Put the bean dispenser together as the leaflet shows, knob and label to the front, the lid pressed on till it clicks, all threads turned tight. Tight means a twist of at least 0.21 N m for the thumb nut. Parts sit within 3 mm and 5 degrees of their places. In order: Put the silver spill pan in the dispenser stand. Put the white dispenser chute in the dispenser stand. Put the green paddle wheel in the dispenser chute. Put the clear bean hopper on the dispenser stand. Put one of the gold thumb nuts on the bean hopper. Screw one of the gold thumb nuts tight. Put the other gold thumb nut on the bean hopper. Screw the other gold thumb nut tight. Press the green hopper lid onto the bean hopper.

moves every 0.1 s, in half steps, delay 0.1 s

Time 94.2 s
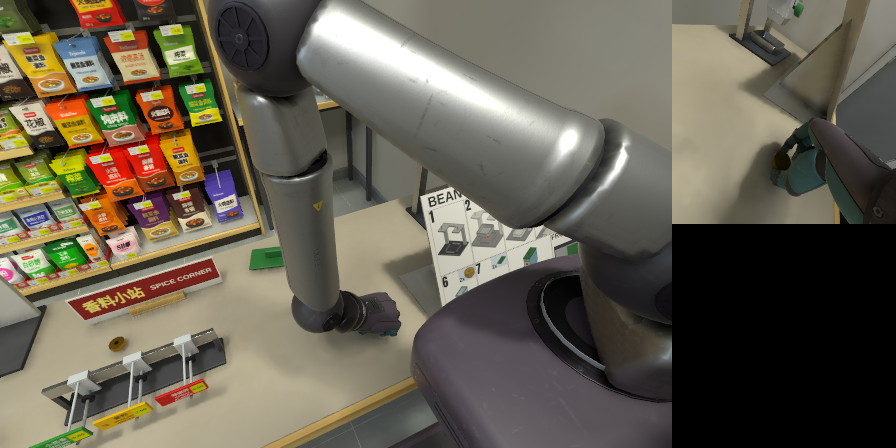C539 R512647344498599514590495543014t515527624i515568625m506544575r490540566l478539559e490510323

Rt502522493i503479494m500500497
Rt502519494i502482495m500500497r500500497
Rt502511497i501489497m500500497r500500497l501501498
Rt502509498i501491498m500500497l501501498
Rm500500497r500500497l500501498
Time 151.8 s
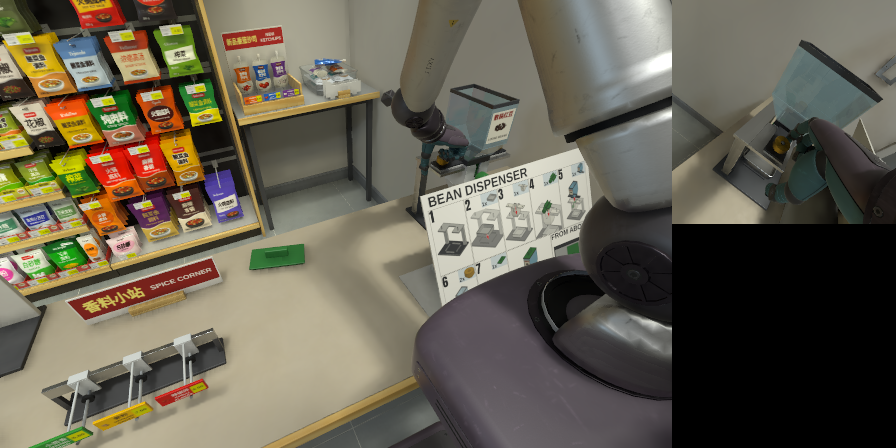C539 R558598421505598519585486551045t515507625i514590625m506544574r490540566l479539560e537479343

R489498483i502490500
R486500487i502489501
R485500490
R481500493
R482498495i503494500
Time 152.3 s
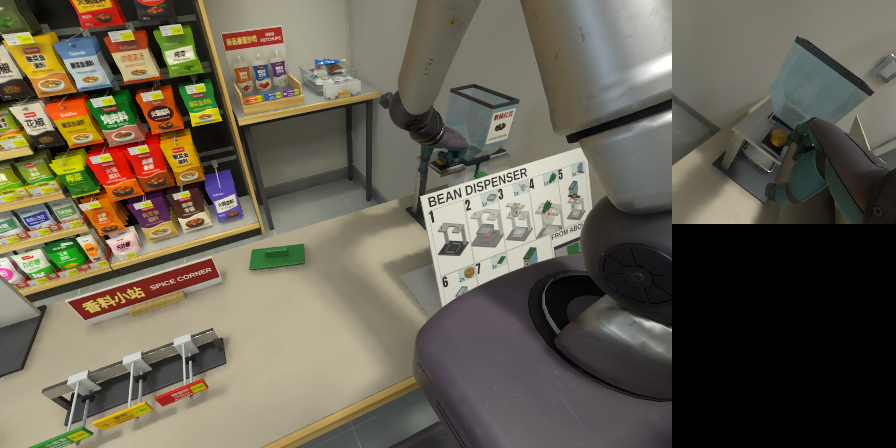C539 R556598418505598519585486550042t515507625i514584625m506544574r490540566l479539560e536479342

R482498497i503497500
R484498501i503500500
R484498503i502502500
R485498505i501504500
R487500506i501505500
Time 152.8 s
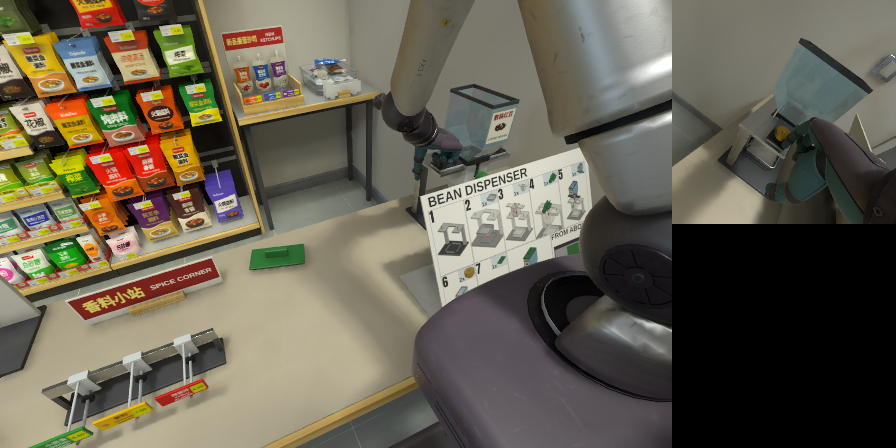C539 R553598417505598519585486551039t515508625i516579625m506544574r490540566l479539560e535479341

R490500509i500505500
R493500510i500505500
R493498512i499505500
R496498514i499505500
R500500513i499506500
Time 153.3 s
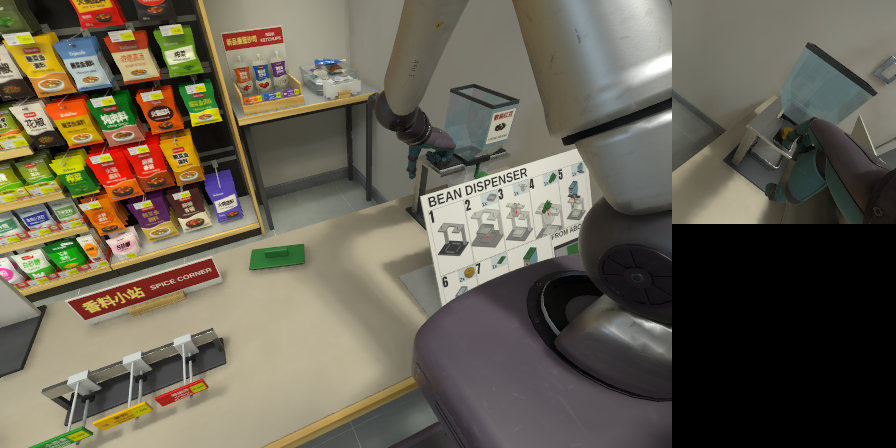C539 R550598419505598519585486551041t515508625i516583626m506544574r490540566l479539560e534480342

R502500514
R505500515
R506500515i500506499
R510498514i500507499
R514498513i500508499
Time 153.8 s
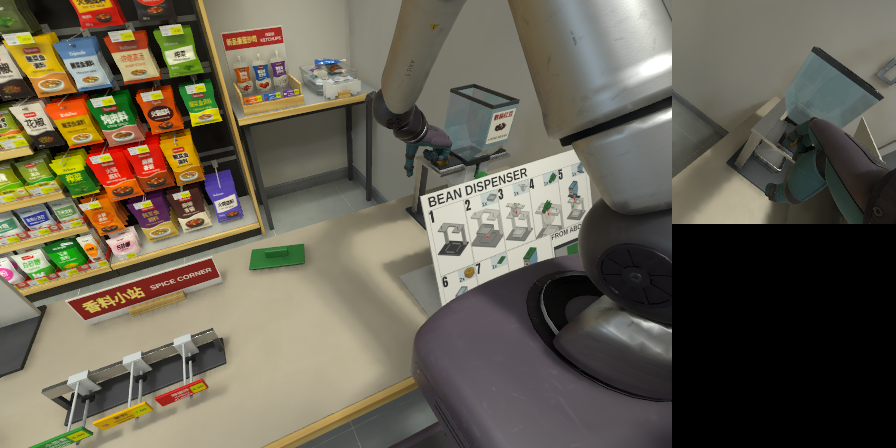C539 R549598422505598519585486551041t515507625i515583626m506544574r490540566l479539560e534481344

R516498512
R517498509i500509499
R521498506i499508499
R521498502
R523500500i498506500e498502501
